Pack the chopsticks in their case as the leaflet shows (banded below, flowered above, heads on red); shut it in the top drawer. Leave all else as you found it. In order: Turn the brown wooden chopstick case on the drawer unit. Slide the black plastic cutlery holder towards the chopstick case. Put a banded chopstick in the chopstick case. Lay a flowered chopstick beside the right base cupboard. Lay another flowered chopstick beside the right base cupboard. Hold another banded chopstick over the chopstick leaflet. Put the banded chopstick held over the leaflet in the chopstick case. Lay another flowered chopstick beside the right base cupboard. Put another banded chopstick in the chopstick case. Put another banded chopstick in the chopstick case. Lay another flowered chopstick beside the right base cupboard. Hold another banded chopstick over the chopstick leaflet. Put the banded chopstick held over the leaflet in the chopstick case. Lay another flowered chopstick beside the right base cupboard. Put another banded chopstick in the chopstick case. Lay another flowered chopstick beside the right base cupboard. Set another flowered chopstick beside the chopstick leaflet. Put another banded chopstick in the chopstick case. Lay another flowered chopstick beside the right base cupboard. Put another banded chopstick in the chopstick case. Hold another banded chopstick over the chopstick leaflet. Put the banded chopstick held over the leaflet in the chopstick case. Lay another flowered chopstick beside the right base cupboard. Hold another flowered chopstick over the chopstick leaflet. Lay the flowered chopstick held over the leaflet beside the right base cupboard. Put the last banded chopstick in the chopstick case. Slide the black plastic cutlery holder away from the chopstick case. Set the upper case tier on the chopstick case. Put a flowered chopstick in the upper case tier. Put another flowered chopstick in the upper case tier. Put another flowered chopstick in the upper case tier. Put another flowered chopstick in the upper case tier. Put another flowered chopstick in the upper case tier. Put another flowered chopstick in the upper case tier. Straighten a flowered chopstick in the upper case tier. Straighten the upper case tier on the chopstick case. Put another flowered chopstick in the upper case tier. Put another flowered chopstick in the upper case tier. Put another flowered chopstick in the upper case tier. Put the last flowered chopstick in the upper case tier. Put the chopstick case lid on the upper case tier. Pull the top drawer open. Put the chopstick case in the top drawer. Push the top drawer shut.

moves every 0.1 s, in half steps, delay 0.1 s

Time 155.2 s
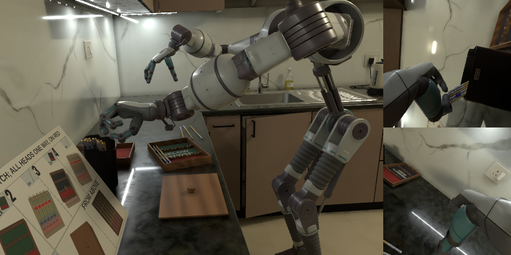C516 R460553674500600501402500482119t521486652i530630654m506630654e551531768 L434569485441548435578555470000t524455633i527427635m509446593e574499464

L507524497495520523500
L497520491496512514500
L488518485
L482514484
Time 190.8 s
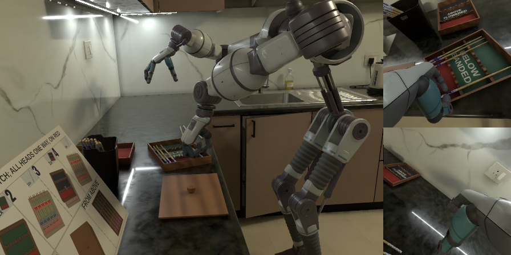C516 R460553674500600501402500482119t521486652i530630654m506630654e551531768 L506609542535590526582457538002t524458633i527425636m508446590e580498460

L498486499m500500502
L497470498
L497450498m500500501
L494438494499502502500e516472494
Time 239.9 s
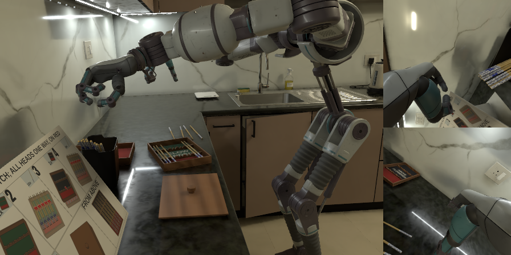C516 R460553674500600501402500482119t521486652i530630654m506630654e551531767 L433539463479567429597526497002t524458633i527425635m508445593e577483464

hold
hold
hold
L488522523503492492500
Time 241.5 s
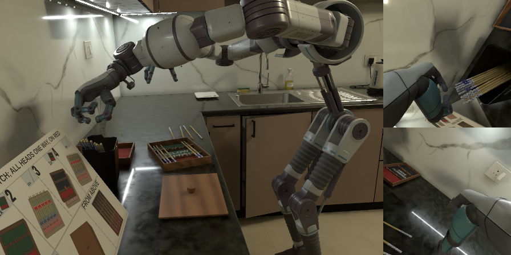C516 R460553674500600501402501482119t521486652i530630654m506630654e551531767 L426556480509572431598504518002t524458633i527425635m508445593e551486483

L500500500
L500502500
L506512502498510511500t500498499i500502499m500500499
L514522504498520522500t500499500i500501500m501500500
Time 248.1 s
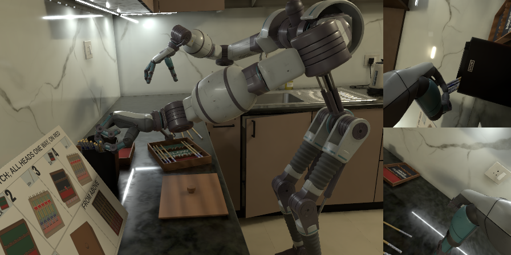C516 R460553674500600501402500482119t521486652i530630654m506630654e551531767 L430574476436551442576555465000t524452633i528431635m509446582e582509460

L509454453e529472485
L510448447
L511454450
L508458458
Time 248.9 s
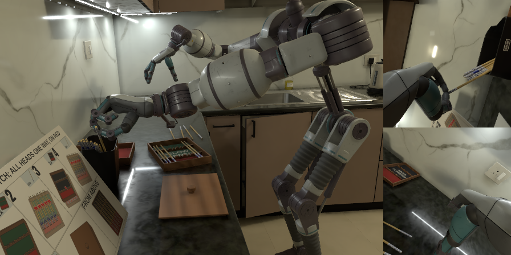C516 R460553674500600501402500482119t521486652i530630654m506630654e551531768 L433558460436551443576555465000t524452633i528431635m509445581e593502455

L500496496
hold
hold
hold
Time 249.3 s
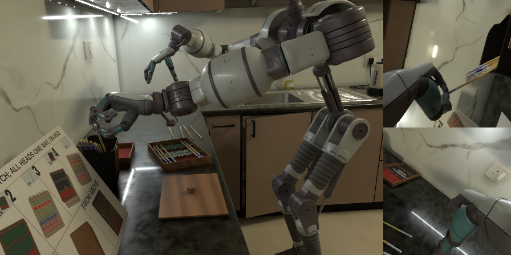C516 R460553674500600501402500482119t521486652i530630654m506630654e551531767 L434557459436551443576555465000t524452633i528431635m509445581e594502455

L506474473e513486494
L510448447e528476490
L513428432e536474488
L514430435e533476490
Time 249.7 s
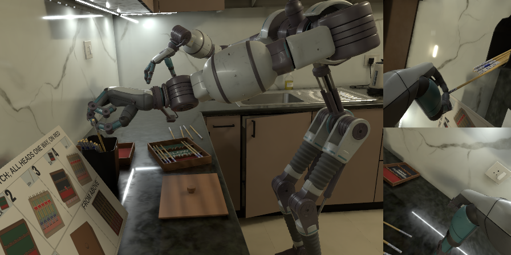C516 R460553674500600501402501482119t521486652i530630654m506630654e551532767 L435550452436551442576555464000t524452633i528431635m509445581e596500454

L515434433e534474491
L511436436
L507442445
L508458455
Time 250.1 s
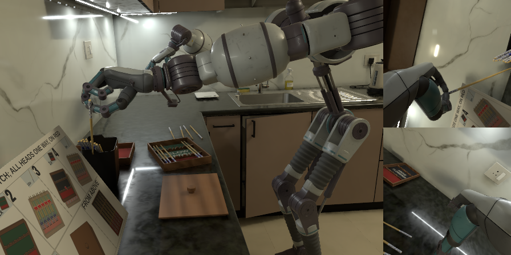C516 R460553674500600501402500482119t521486652i530630654m506630654e551531768 L437536439436551443576555464000t524452633i528431635m509445581e603495452

L506466468
L505474477
L503484485
L501492491
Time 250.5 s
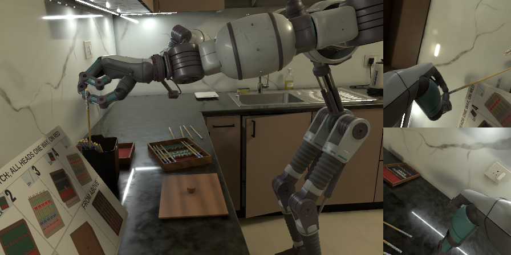C516 R460553674500600501402500482119t521486652i530630654m506630654e551531768 L439530432436551443576555464000t524452633i528431635m509445581e606493451

hold
hold
hold
L529482528509500501500
L559464560516502501500e561474487
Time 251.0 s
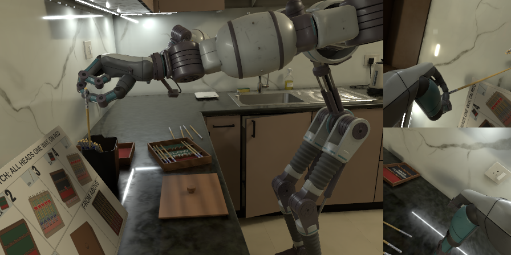C516 R460553674500600501402500482119t521486652i530630654m506630654e551531767 L439529432436551443576555464000t524452633i528431635m509445581e606492451

L576454578520502499500
L574460581522502500500
L570468583523502498500
L565474583522502495500
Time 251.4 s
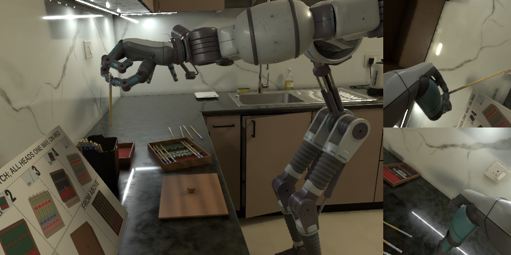C516 R460552674500600501402500482119t521486652i530630654m506630654e551531768 L452521446435558450575559471000t524452633i528431635m509445581e619489449

L562476585523502494500t501497498i500503499
L560480591525502495500
L560484596525500495500
L557490596523500494500e527520496
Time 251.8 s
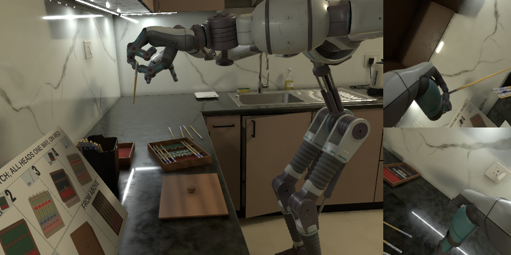C516 R460553674500600501402501482119t521486652i530630654m506630654e551531767 L465517464436567461576561480000t524452633i527431636m509445581e631490448

L550498599523500491500
L546508599524500489500
L539510602523500491500
L536518602524498489500
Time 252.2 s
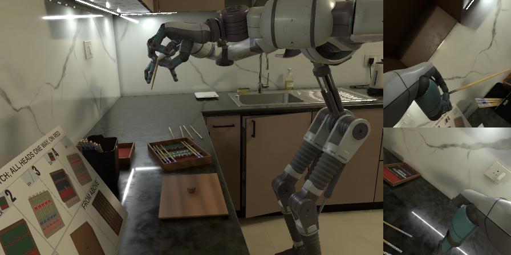C516 R460553674500600501402500482119t521486652i530630654m506630654e551531767 L476516485440575472579560490000t524452633i527431636m509445581e635493448

L529524602522498488500
L524530603522498488500e462476504
L517538602520498487500
L513540601520498487500
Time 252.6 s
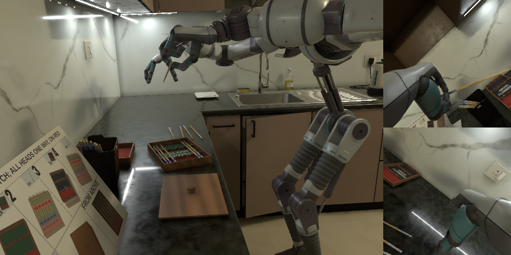C516 R460553674500600501402500482119t521486652i530630654m506630654e551531767 L483521506446583484584555501000t524452633i527431636m509445581e630491448

L510548599519498486500
L506550597517498485500e422476514
L500556595514498485500e411470519
L495558592514496485500
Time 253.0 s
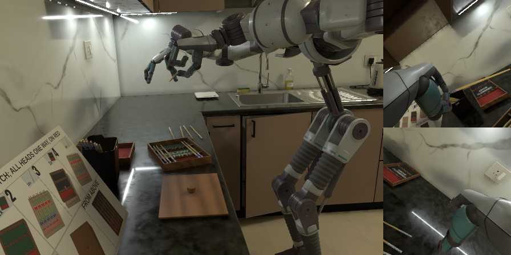C516 R460553674500600501402501482119t521486652i530630654m506630654e551531767 L486531527455589495588546509000t524452633i527431636m509445581e616486450

L492562593514496485500
L491564592514498485500e396492535
L488568588511498486500e397492538
L483570585509498487500e395502544
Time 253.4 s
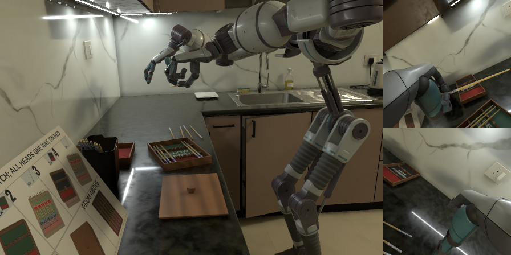C516 R460553674500600501402501482119t521486652i530630654m506630654e551531767 L485544547464593503592535515000t524452633i527431636m509445581e596483455

Re502496501 L482572583509496487500e396512547
L478570581509496487500e400516552
L477572580509498487500e405518555
L478580579509498487500e409530556
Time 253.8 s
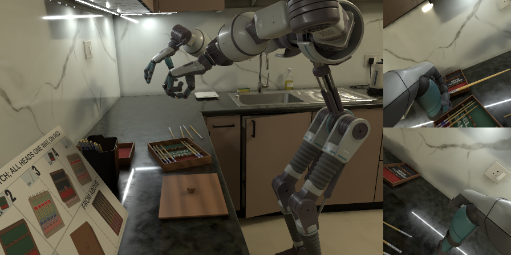C516 R460552674500600501402500482119t521486652i530630654m506630654e551531768 L482558564473596509595525520000t524452633i527431636m509445581e574484465

L473576578508496488500e413532558
L473578575506496487500e417534563
L471578574505498489500e422540569
L469578573505498489500e429542566
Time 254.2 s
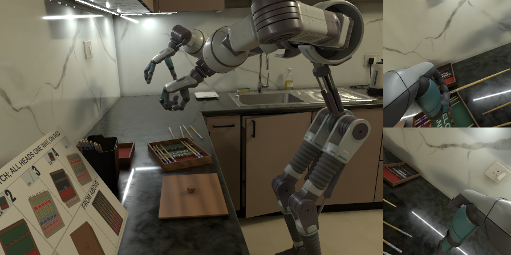C516 R460553674500600501402501482119t521486652i530630654m506630654e551531767 L477575581483598513596514523000t524452633i527431636m509445581e555490478

L469582570505498489500e433548571
L467584569505496489500e438552570
L465578568504498491500e444550571
L469584563502498489500e450554570
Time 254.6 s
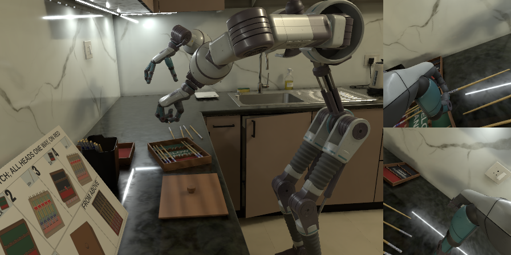C516 R460552674500600501402500482119t521486652i530630654m506630654e551531768 L471592596491598516597505525000t524452633i527431636m509445581e541499492

L477582542502498494500e466552552
L490576520e484546528
L499558502500500500500
L501536498
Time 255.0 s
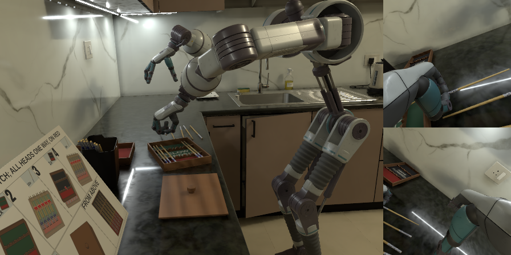C516 R460553674500600501402501482119t521486652i530630654m506630654e551531768 L466609606496598517596499526000t524452633i527431636m509445581e533510504

L500518500
L502516501
hold
hold
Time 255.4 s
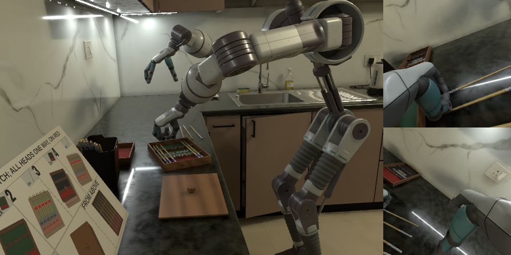C516 R460553674500600501402500482119t521486652i530630654m506630654e551531768 L466614606496598517596499526000t524452633i527431636m509445581e533514505

hold
hold
Lt501498499
Lt500499500i500501500
Lt500501500i500499500
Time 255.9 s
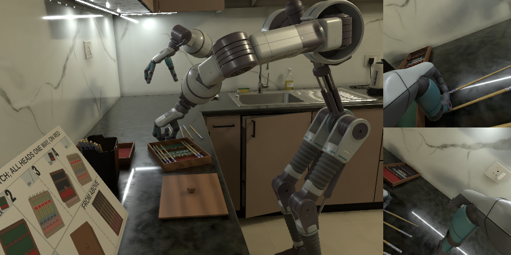C516 R460553674500600501402500482119t521486652i530630654m506630654e551531768 L466615606496598517596499526000t525452633i527431636m509445581e533514505

hold
Lt500501500i500498500
Lt500502500i500498500m500500501
Lt500506500i499495500m500501506
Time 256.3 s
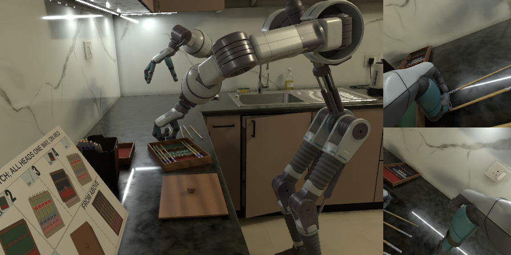C516 R460553674500600501402500482119t521486652i530630654m506630654e551531768 L466615606496598517596499526000t524453633i527430636m509445581e533514505

Lt500505500m500500507
Lm500500508
Lm500500506
L500498500m500500505
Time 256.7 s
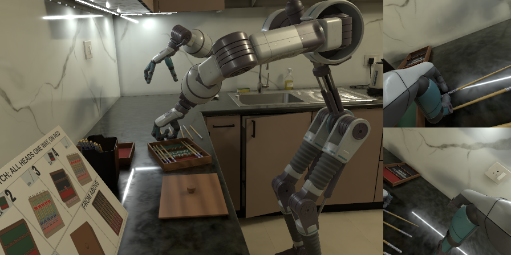C516 R460553674500600501402500482119t521486652i530630654m506630654e551531768 L466615606496598517596499526002t524458633i527426636m509446589e533514505

L501486498
L499470497
L499450494e504466491
L496440488499500502500e505454484
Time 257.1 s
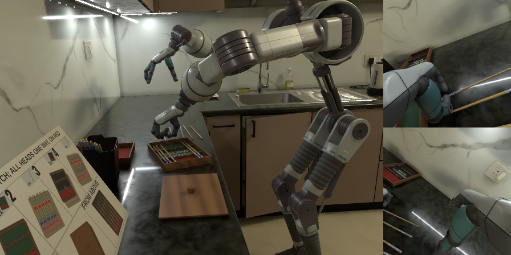C516 R460553674500600501402500482119t521486652i530630654m506630654e551531768 L466611605496598517596499526002t524458633i527425636m509446593e534513504

L490438460492502505500e514450475
L486446429487504506500e524450463
L479446410483506508500e532446454
L480450406481506507500e534450455
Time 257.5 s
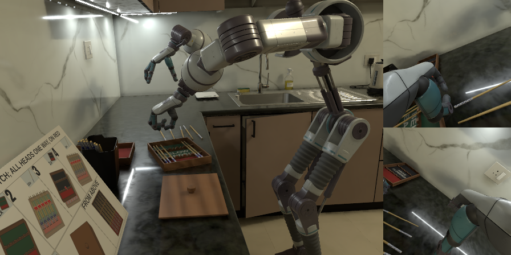C516 R460553674500600501402500482119t521486652i530630654m506630654e551531768 L464598595492599511597505525002t524458633i527425636m509446593e537503498

L482450407481506507500e535454456
L479448408481504507500e537452457
L479452408481504507500e537456462
L479450408481504507500e537460465
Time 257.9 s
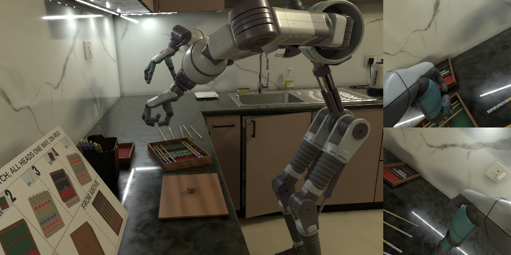C516 R460553674500600501402500482119t521486652i530630654m506630654e551531768 L459588575487599498597513520002t524458633i527425636m509446593e544493489

L479452408481504504500e539460466
L480454406481504504500e540464468
L477452407480502506500e538462470
L480456406480502506500e537468472
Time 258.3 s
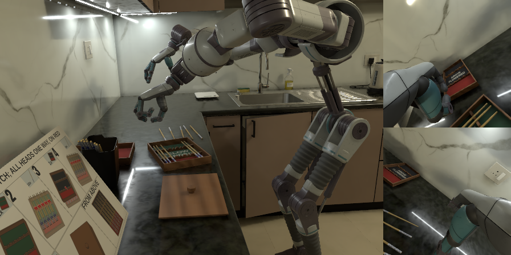C516 R460552674500600501402500482119t521486652i530630654m506630654e551530768 L455578555483597485597519514002t524458633i527425636m509446593e553485481

L480458406479502503500e536472473
L475452405479502503500e538470475
L478456405479502503500e533476478
Re497506498 L478456405479502503500e536494473
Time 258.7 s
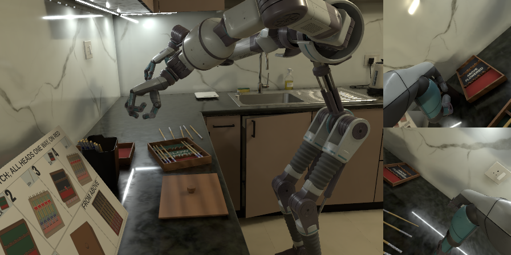C516 R460552674500600501402500482119t521486652i530630654m506630654e551531768 L450568535480594472597524510002t524458633i527425636m509446593e560479476

L481462404480500501500e536514471
L474452404481500504500e536500473
L477460404480500501500e528490482
L478466405478500500500e523490486
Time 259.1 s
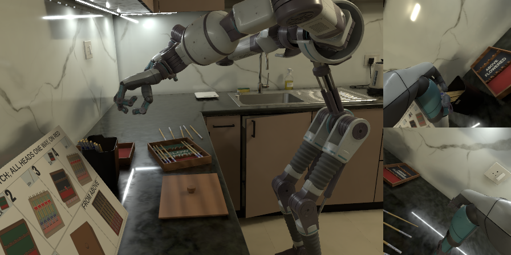C516 R460553674500600501402500482119t521486652i530630654m506630654e551531768 L445559514478588459596527505002t524458633i527425636m509446593e568478470

L477456404477500502500e525498483
L478462405478500500500e522512481
L478466402479500499500e520508484
L476462401481500500500e515496491
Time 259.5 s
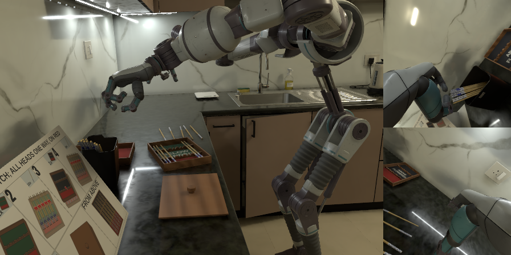C516 R460553674500600501402501482119t521486652i530630654m506630654e551531768 L440551494478581446596527501002t524458633i527425636m509446593e573478467

L478462402478498500500e512488496
L478468405479498499500e506490499
L480472418482498498500e505504496
L484474433486498500500e507518490
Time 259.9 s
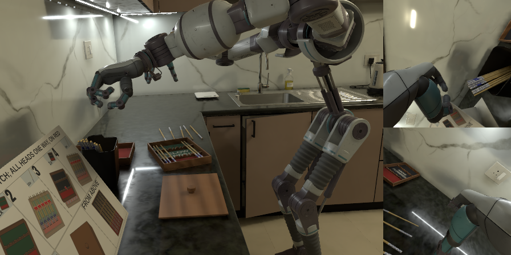C516 R460553674500600501402500482119t521486652i530630654m506630654e551531767 L436543473479573435597526498002t524458633i527425636m509446593e575476466

L489486450488498500500e505520492
L491486466
L493490481496500500500
L498496489
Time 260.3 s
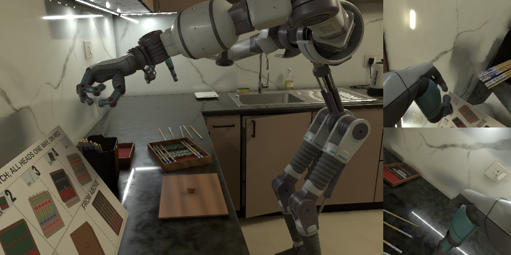C516 R460553674500600501402500482119t521486652i530630654m506630654e551532767 L433540463481569430597525498002t524458633i527425636m509446593e576479465

hold
hold
hold
L489522521500492493500
L476542544503484485500
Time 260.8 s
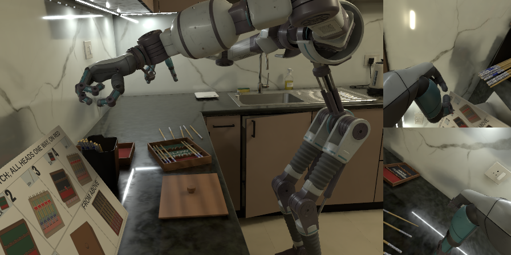C516 R460553674500600501402500482119t521486652i530630654m506630654e551532767 L433539462481568430597525497002t524458633i527425636m509446593e576479465

L467554562503482481500
L469552559503482481500e418502561
L475546550504484483500e426502559
L482534539503486488500
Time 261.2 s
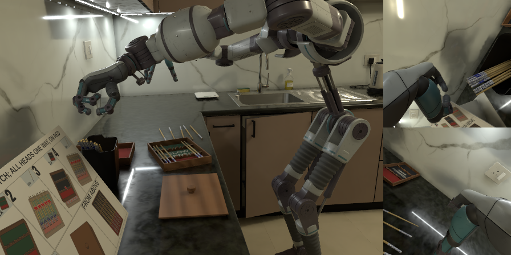C516 R460553674500600501402501482119t521486652i530630654m506630654e551531767 L429549473497571430599513509002t524458633i527425636m509446593e561480475

L490528527502490489500
L491518518503494492500
L492510512500496496500
L496506507
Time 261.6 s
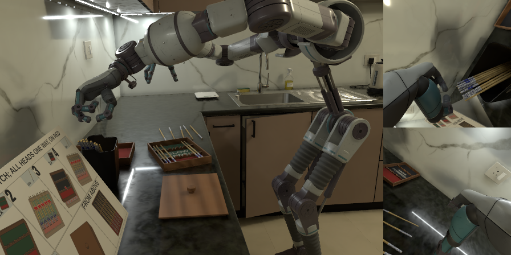C516 R460553674500600501402501482119t521486652i530630654m506630654e551531767 L426555479508572431598505517002t524458633i527425636m509446593e552481483

hold
L500500500
hold
hold
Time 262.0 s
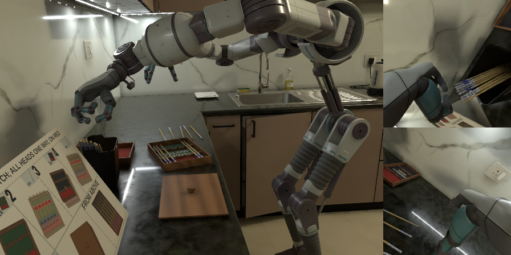C516 R460553674500600501402500482119t521486652i530630654m506630654e551531767 L426556480509572431598504518002t524458633i527425636m509446593e550482484

L508510503499510509500t500498500i501502499
L513522506497522519500t500499500i500502499
L520530506495528526500t500497499i501504498m500500497
L520530506497530527500t500501500i499500500m499500500e558522447
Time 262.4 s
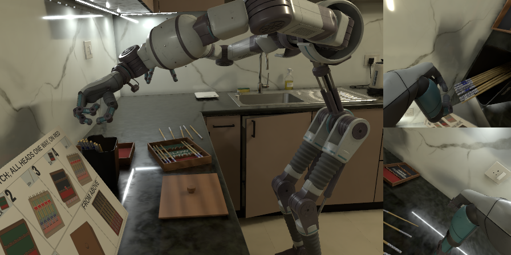C516 R460553674500600501402501482119t521486652i530630654m506630654e551531768 L426558481500571430599511511000t524457633i527427635m509446593e554483480

L520530506497530527500t500498499i500501499m500500499e556528450
L519532508497530527500t500500501i500499501m500500502e557532453
L518534509495530526500t500499500i500501500m500500501
L517530506495530526500t500498499i500503499m500500497
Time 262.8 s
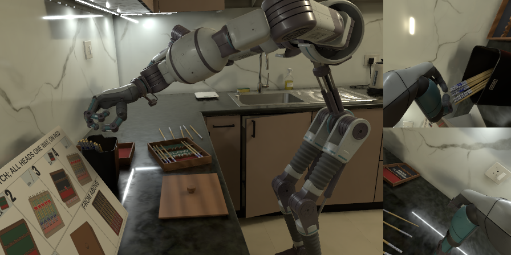C516 R460553674500600501402500482119t521486652i530630654m506630654e551531768 L429564482473567431595529490000t524456632i527428634m509446592e565488470

L518534505497530527500t499500500i500500501m500500501
L518532502496530528500t500500501i500499501m500500501
L513532501496528524500t500501501
L507528497497524519500
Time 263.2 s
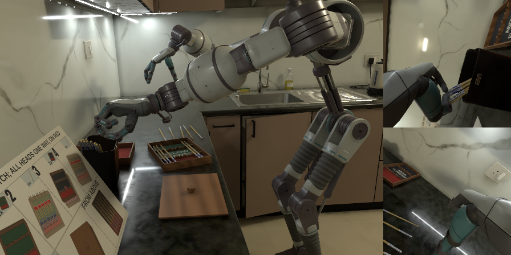C516 R460553674500600501402500482119t521486652i530630654m506630654e551531768 L431569484448558437584545471000t524455633i527428635m509446592e576499463

L497524491497514512500
L490522486498506506500e499516502
L484518485
L484518485
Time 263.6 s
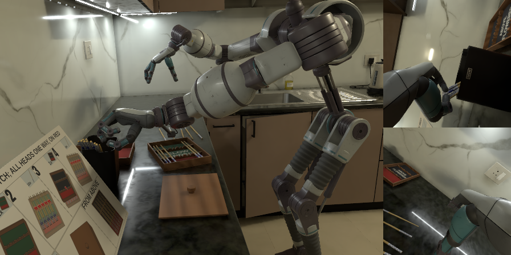C516 R460553674500600501402500482119t521486652i530630654m506630654e551531768 L431574482436551443576552461000t524456633i527428636m509446593e579505461

L490512489
hold
L501500498
hold
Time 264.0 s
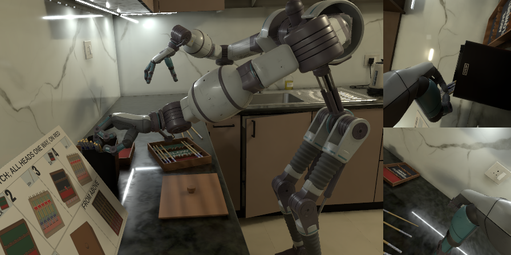C516 R460553674500600501402501482119t521486652i530630654m506630654e551531767 L428576480436551443576552461000t524456633i527428636m509446593e578507462

Lt500498500i500502500
Lt500495500i500505500
hold
Lt500496500i501505500
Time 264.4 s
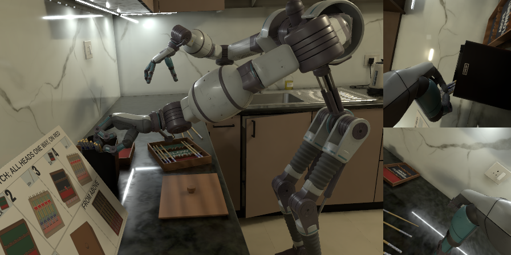C516 R460553674500600501402500482119t521486652i530630654m506630654e551531767 L428577480436551443576552461000t524454633i527429636m509446593e578507462

Lt500496500i501504500
Lt500499499i500502499m500500499
Lt500497498i500504498m500501496
Lt500498499i500503498
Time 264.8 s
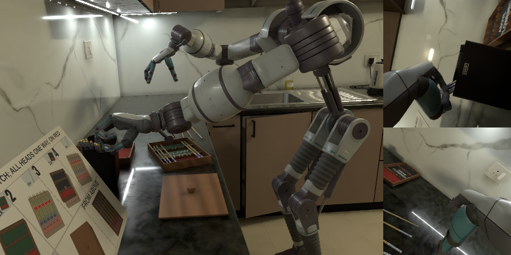C516 R460553674500600501402500482119t521486652i530630654m506630654e551531767 L428577480436551443576552461000t524450634i528433636m509446593e578507462

Lm500500496
L501498498m500500497
L501490491m500499497
L503480481
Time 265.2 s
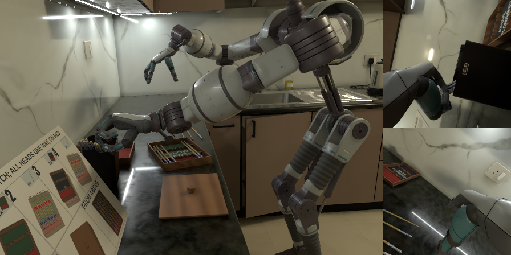C516 R460553674500600501402500482119t521486652i530630654m506630654e551531767 L429576480436551443576552461000t524450633i528434635m509446588e578507462

L506466468
L507456459t500499499m500500499e526476486
L509440446i500502499e533468483
L510432433e545468479
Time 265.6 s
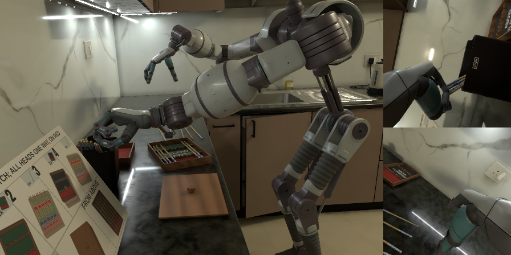C516 R460553674500600501402500482119t521486652i530630654m506630654e551531768 L430570474436551443576552461000t524450633i528434635m509445586e582504459

L510424426e546470480
L511422424e545472482
L510416423i500501499e543466485
L511420424
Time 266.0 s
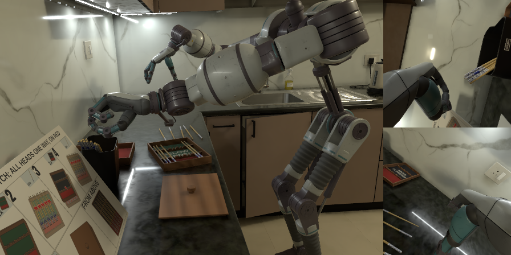C516 R460552674500600501402500482119t521486652i530630654m506630654e551531768 L432555459436551443576552461000t524451633i528434635m509445585e591497456

L510412423
L510422426
L507430433
L506442447e514474497
